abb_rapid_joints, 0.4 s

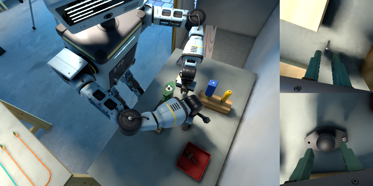R joints 98 12 -96 69 -99 76 -129, 552 -47 829, 0 2 -100, 13 -99 -2, 50. L joints 103 30 -111 101 -102 67 -8, 447 130 798, -1 -1 -100, 99 13 -1, 22. Torso joints 450. Base. Camera 594 -385 1673, -40 35 -85, 82 56 -15
T_ROB_R: MoveAbsJ [98.5,11.9,-96.2,69.2,-98.5,76.4,-128.7], vmax, fine, tool0;
T_ROB_R: g_MoveTo 50.0;
T_ROB_L: MoveAbsJ [103.0,30.2,-110.7,100.9,-102.2,66.8,-8.4], vmax, fine, tool0;
T_ROB_L: g_MoveTo 21.5;
Set_torso [449.8];
Set_base [0.0,0.0,0.0];

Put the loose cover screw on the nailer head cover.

T_ROB_R: MoveAbsJ [98.5,11.9,-96.2,69.2,-98.5,76.4,-128.8], vmax, fine, tool0;
T_ROB_L: MoveAbsJ [101.8,29.8,-111.2,99.9,-103.7,66.1,-8.2], vmax, fine, tool0;
